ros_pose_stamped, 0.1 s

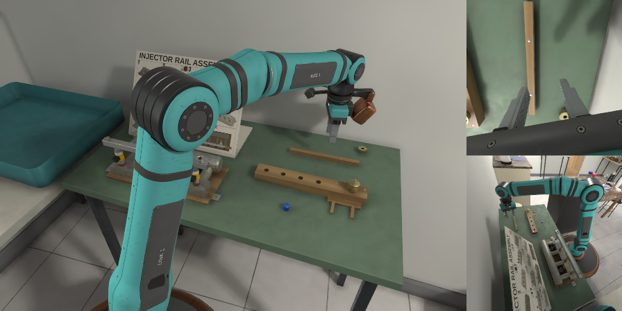R 805 42 82, 0 0 -100, 72 69 0, 46. Camera 50 -420 671, 48 62 -62, 78 -63 -3
pose: {position: {x: 0.8054, y: 0.0421, z: 0.0819}, orientation: {x: -0.391, y: -0.920, z: -0.001, w: 0.003}}
gripper: {position: 0.0457}

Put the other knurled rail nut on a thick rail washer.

pose: {position: {x: 0.8595, y: 0.0045, z: 0.0693}, orientation: {x: -0.334, y: -0.942, z: 0.001, w: 0.000}}
